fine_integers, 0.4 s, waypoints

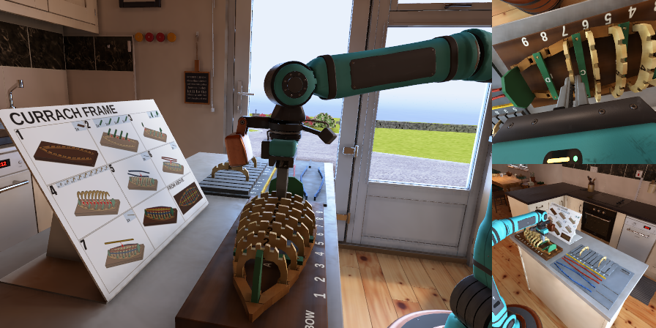R 599 169 88, 0 0 -100, 5 100 0, 6. Camera 573 828 309, 15 -96 -23, -99 -16 3
59895,16899,8833,767,31389,42,594

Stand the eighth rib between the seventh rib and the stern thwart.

59892,16890,8791,774,31386,20,2022
